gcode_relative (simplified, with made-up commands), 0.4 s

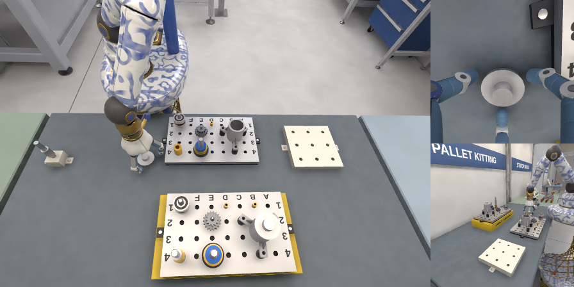R 397 72 879, -1 -1 -100, 68 73 -1, 70, tips 0 -43 147, 37 22 147, -37 21 147. Base. Camera 743 270 1525, -53 6 -85, 4 100 5

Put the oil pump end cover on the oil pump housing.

G91 G1 X-0.7 Y-0.2 Z-1.3 A-0.1 B0.1 C0.1 S70.7
